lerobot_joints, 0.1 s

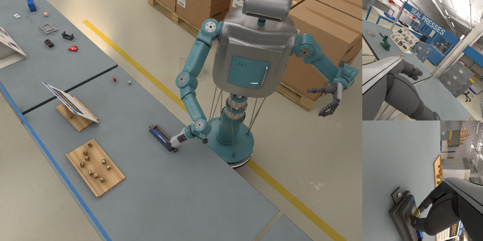R joints 57 17 -56 61 -2 -104 48, 555 -327 40, -38 -55 -74, 83 -56 0, 7, tips 16 30 124, 16 59 125, 7 45 65. L joints 1 52 36 139 78 -61 88, 417 281 384, 39 -89 -25, -90 -42 8, 96, tips 15 12 123, 21 -106 124, 4 -106 125. Torso joints 357. Base. Camera 1325 -123 1251, -60 -12 -79, -24 97 3
{"right_j1.pos": 56.7, "right_j2.pos": 17.2, "right_j3.pos": -56.4, "right_j4.pos": 61.4, "right_j5.pos": -2.3, "right_j6.pos": -104.4, "right_j7.pos": 47.6, "right_grip.pos": 7, "right_thumb_x.pos": 15.5, "right_thumb_y.pos": 30.3, "right_thumb_z.pos": 124.0, "right_index_x.pos": 15.8, "right_index_y.pos": 59.1, "right_index_z.pos": 125.2, "right_middle_x.pos": 6.7, "right_middle_y.pos": 45.1, "right_middle_z.pos": 64.6, "left_j1.pos": 1.5, "left_j2.pos": 52.4, "left_j3.pos": 36.0, "left_j4.pos": 138.7, "left_j5.pos": 78.3, "left_j6.pos": -61.0, "left_j7.pos": 87.7, "left_grip.pos": 100, "left_thumb_x.pos": 15.1, "left_thumb_y.pos": 11.9, "left_thumb_z.pos": 123.1, "left_index_x.pos": 21.2, "left_index_y.pos": -105.6, "left_index_z.pos": 124.3, "left_middle_x.pos": 4.1, "left_middle_y.pos": -106.1, "left_middle_z.pos": 125.3, "t1.pos": 357.1, "forward.pos": 0.0, "left.pos": 0.0, "turn_left.pos": 0.0}

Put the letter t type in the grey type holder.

{"right_j1.pos": 56.7, "right_j2.pos": 16.9, "right_j3.pos": -56.4, "right_j4.pos": 60.8, "right_j5.pos": -2.5, "right_j6.pos": -103.9, "right_j7.pos": 47.8, "right_grip.pos": 0, "right_thumb_x.pos": 16.2, "right_thumb_y.pos": 36.3, "right_thumb_z.pos": 122.4, "right_index_x.pos": 16.7, "right_index_y.pos": 53.2, "right_index_z.pos": 123.3, "right_middle_x.pos": 6.7, "right_middle_y.pos": 45.0, "right_middle_z.pos": 64.5, "left_j1.pos": 1.5, "left_j2.pos": 52.4, "left_j3.pos": 36.0, "left_j4.pos": 138.7, "left_j5.pos": 78.3, "left_j6.pos": -61.0, "left_j7.pos": 87.7, "left_grip.pos": 100, "left_thumb_x.pos": 15.1, "left_thumb_y.pos": 11.9, "left_thumb_z.pos": 123.1, "left_index_x.pos": 21.2, "left_index_y.pos": -105.6, "left_index_z.pos": 124.3, "left_middle_x.pos": 4.1, "left_middle_y.pos": -106.1, "left_middle_z.pos": 125.3, "t1.pos": 357.1, "forward.pos": 0.0, "left.pos": -0.1, "turn_left.pos": 0.0}
